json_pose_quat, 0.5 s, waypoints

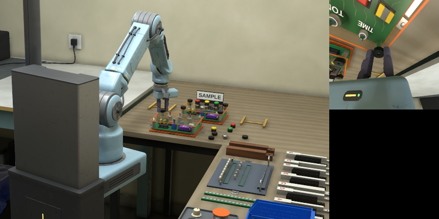R 630 116 63, 0 0 -100, -84 54 0, 24. Base. Camera -1336 -1071 775, 82 49 -30, 52 -85 4
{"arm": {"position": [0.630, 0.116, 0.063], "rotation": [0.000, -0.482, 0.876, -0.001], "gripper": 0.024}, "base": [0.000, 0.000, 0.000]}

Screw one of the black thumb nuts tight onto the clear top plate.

{"arm": {"position": [0.635, 0.120, 0.063], "rotation": [0.000, -0.262, 0.965, -0.001], "gripper": 0.000}, "base": [0.000, 0.000, 0.001]}
